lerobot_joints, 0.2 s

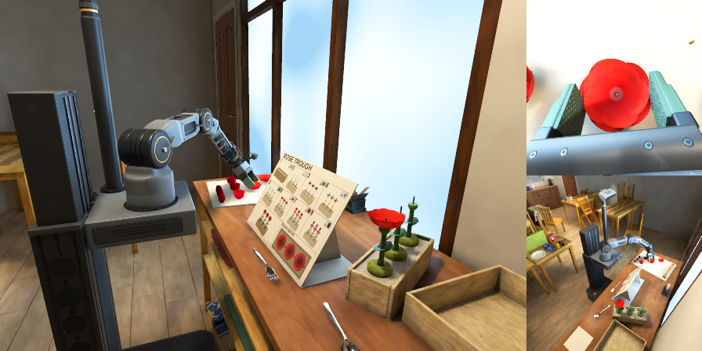R joints -54 75 54 -48 60 -66, 514 417 44, 54 -35 -76, -53 -85 1, 73. Torso joints 577. Base. Camera 91 -939 500, 32 90 -28, 94 -33 0
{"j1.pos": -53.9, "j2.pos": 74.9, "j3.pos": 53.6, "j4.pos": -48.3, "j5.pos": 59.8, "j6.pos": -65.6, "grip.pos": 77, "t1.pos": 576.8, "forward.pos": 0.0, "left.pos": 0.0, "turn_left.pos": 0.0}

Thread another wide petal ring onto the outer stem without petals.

{"j1.pos": -53.7, "j2.pos": 70.9, "j3.pos": 56.8, "j4.pos": -48.3, "j5.pos": 60.1, "j6.pos": -66.2, "grip.pos": 67, "t1.pos": 576.8, "forward.pos": 0.0, "left.pos": 0.0, "turn_left.pos": 0.0}
